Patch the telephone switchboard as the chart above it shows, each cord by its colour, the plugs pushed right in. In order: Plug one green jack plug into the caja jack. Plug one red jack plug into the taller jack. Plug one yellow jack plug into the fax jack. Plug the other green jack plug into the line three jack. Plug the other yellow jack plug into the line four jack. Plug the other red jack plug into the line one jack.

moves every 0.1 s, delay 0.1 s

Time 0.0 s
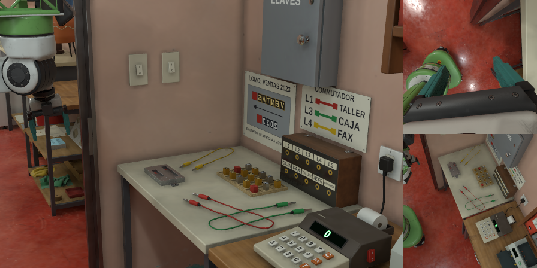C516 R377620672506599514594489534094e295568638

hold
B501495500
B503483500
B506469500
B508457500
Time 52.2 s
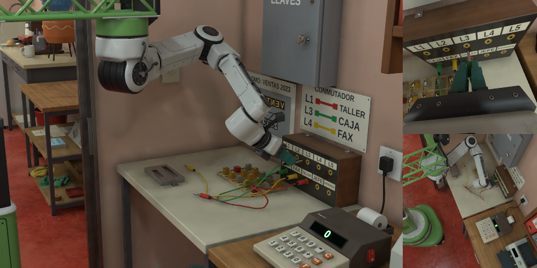C516 R570635652571561536545500411012e502547691

hold
hold
hold
R504500502
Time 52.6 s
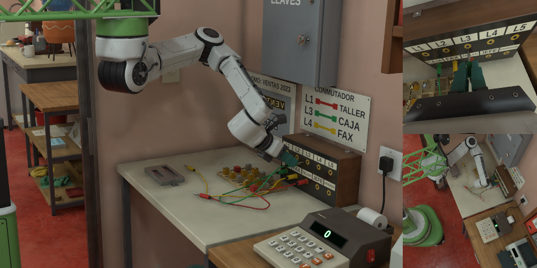C516 R571636653571560536545500411012e502548691

R508500504499499500500
R509500505
R509500504
R510499505
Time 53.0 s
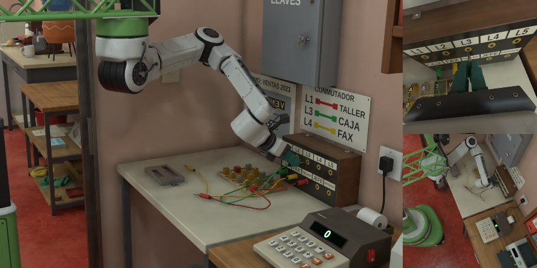C516 R573636654571561537546500411012e502548691

R511499506
R511499506
R513499507
R515500508
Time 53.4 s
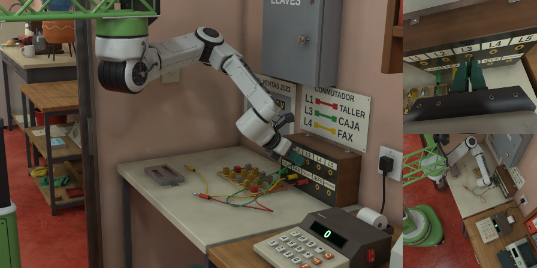C516 R578636656570561536546500411012e503548691

R516499509
R513499507
hold
R504499503
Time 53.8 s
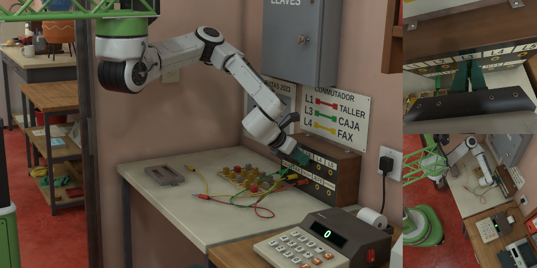C516 R581636658570562536546500411012e503548690

R501499501e501498499
hold
hold
hold
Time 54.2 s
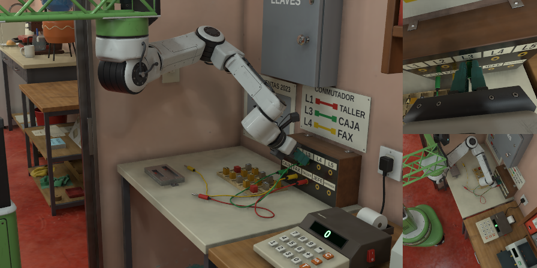C516 R581636658570562536546500411012e503547690

R501499501501500499517
hold
hold
hold
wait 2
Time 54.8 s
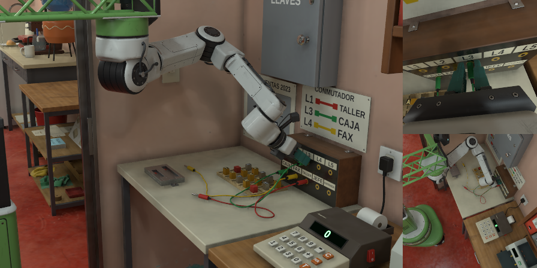C516 R581636658570561536546500411020e503547690

hold
hold
Re497504503
Re492512508
R500500500e491518509
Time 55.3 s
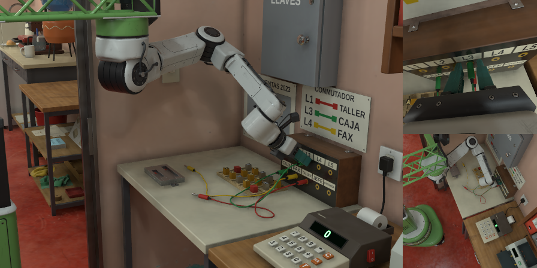C516 R581636658571561536546500411029e503548690

R499498500500500500503e490517509
R494491497e491506507
R487482496500499499500e492492505
R477477499499494500500
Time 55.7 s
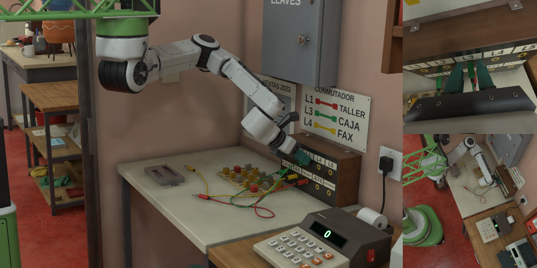C516 R580635658570561537546500411029e499553694

R468479506499489501500
R465488512499485501500
R466499517499482501500
R468505520498481501500
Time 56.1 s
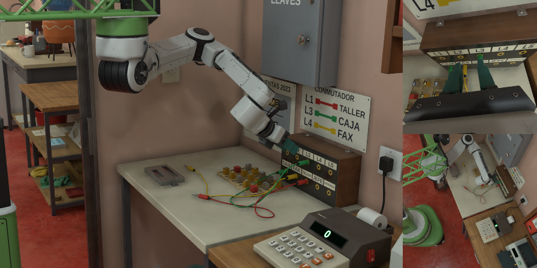C516 R569627660565562545558499418032e495549696

R469508521498481501500e498504501
R470509521499480501500e498502502
R470508521499480501500
R469509521498480502500
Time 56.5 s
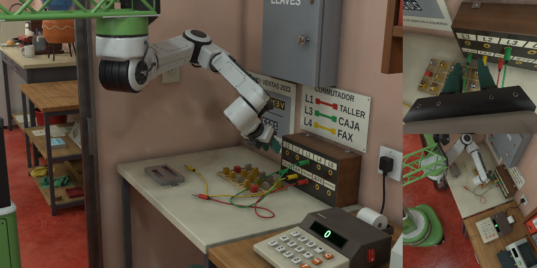C516 R556629669550564559578498437032e493551698

R469509520498481501500
R469510520498481501500
R469509520499481501500
R469510519498481501500e489506506
